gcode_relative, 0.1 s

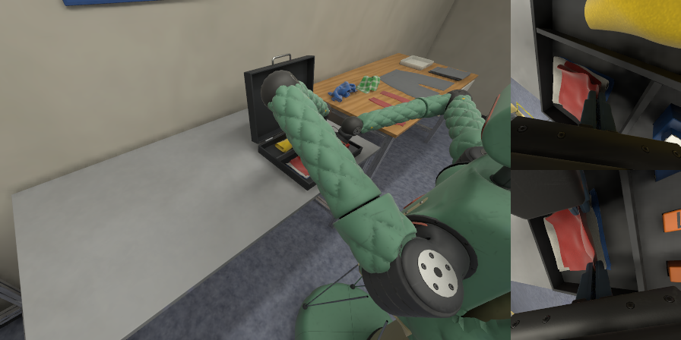R 565 -203 54, 18 49 -85, 0 -87 -50, 3. L 660 -203 55, -17 49 -86, 1 -87 -49, 3. Base. Camera 142 593 772, 54 -48 -69, -63 -77 4

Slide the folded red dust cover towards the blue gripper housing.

T1 G91 G1 X0.0 Y-1.4 Z1.2 A0.0 B0.0 C0.0 S21.8
T2 G91 G1 X0.1 Y-0.9 Z1.1 A0.3 B0.0 C0.0 S21.8
